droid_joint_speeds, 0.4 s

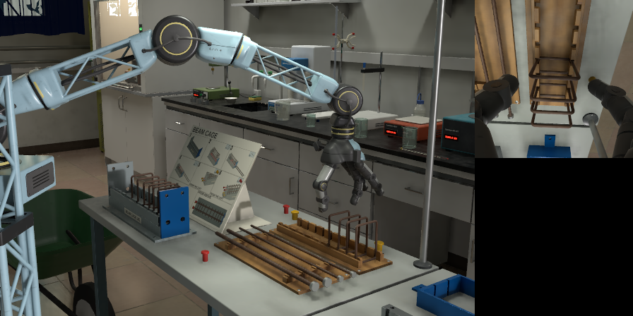R joints 67 64 -9 52 9 66 -28, 351 -851 143, 0 1 -100, 68 -73 -1, 89, tips 0 -57 176, 30 125 157, 0 55 178, -30 125 157. Torso joints 608. Base. Camera -1214 -827 621, 96 16 -23, 16 -99 0

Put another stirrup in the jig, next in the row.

[0.01, 0.13, 0.00, -0.03, 0.02, -0.10, -0.02, 0.41, 0.000, 0.000, 0.000, 0.000, 0.000, 0.000, 0.000, 0.000, 0.000, 0.000, 0.000, 0.000, 0.000, 0.000, 0.000, 0.000]
